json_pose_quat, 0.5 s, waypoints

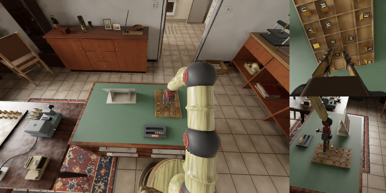R 622 139 45, 0 0 -100, 1 -100 0, 32. Base. Camera 52 211 940, 58 14 -81, 23 -97 0
{"arm": {"position": [0.622, 0.139, 0.045], "rotation": [0.002, 1.000, 0.005, -0.001], "gripper": 0.032}, "base": [0.000, 0.000, 0.000]}

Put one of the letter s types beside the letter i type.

{"arm": {"rotation": [0.003, 1.000, 0.000, -0.002], "gripper": 0.014}}
